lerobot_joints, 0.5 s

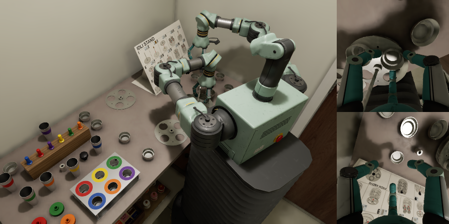R joints 100 29 -100 66 -115 108 73, 617 -229 151, 0 0 -100, -33 94 0, 74, tips 0 -45 146, 39 23 147, -39 22 147. L joints 86 -6 -93 88 -128 109 -21, 412 -119 56, -2 5 -100, 18 -98 -5, 56, tips 0 34 146, 32 -18 146, -32 -19 147. Torso joints 355. Base. Camera -311 625 969, 57 -40 -72, -54 -84 4
{"right_j1.pos": 100.0, "right_j2.pos": 28.9, "right_j3.pos": -100.2, "right_j4.pos": 66.3, "right_j5.pos": -114.6, "right_j6.pos": 107.7, "right_j7.pos": 72.5, "right_grip.pos": 52, "right_thumb_x.pos": 0.0, "right_thumb_y.pos": -44.5, "right_thumb_z.pos": 146.4, "right_index_x.pos": 39.0, "right_index_y.pos": 22.6, "right_index_z.pos": 146.8, "right_middle_x.pos": -38.9, "right_middle_y.pos": 22.3, "right_middle_z.pos": 146.6, "left_j1.pos": 85.8, "left_j2.pos": -5.7, "left_j3.pos": -93.3, "left_j4.pos": 88.0, "left_j5.pos": -128.3, "left_j6.pos": 109.0, "left_j7.pos": -20.6, "left_grip.pos": 39, "left_thumb_x.pos": 0.0, "left_thumb_y.pos": 34.0, "left_thumb_z.pos": 146.5, "left_index_x.pos": 32.4, "left_index_y.pos": -18.3, "left_index_z.pos": 146.4, "left_middle_x.pos": -31.5, "left_middle_y.pos": -18.9, "left_middle_z.pos": 146.6, "t1.pos": 355.4, "forward.pos": 0.0, "left.pos": 0.0, "turn_left.pos": 0.0}

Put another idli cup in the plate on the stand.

{"right_j1.pos": 93.5, "right_j2.pos": 29.1, "right_j3.pos": -100.8, "right_j4.pos": 71.0, "right_j5.pos": -114.9, "right_j6.pos": 99.3, "right_j7.pos": 60.6, "right_grip.pos": 52, "right_thumb_x.pos": 0.0, "right_thumb_y.pos": -45.6, "right_thumb_z.pos": 146.4, "right_index_x.pos": 39.3, "right_index_y.pos": 22.8, "right_index_z.pos": 146.8, "right_middle_x.pos": -39.1, "right_middle_y.pos": 22.5, "right_middle_z.pos": 146.6, "left_j1.pos": 93.6, "left_j2.pos": -3.7, "left_j3.pos": -88.2, "left_j4.pos": 91.6, "left_j5.pos": -123.9, "left_j6.pos": 115.4, "left_j7.pos": -22.4, "left_grip.pos": 44, "left_thumb_x.pos": 0.0, "left_thumb_y.pos": 38.4, "left_thumb_z.pos": 146.4, "left_index_x.pos": 34.1, "left_index_y.pos": -19.6, "left_index_z.pos": 146.3, "left_middle_x.pos": -33.5, "left_middle_y.pos": -19.9, "left_middle_z.pos": 146.6, "t1.pos": 353.0, "forward.pos": 0.0, "left.pos": 0.0, "turn_left.pos": 0.0}
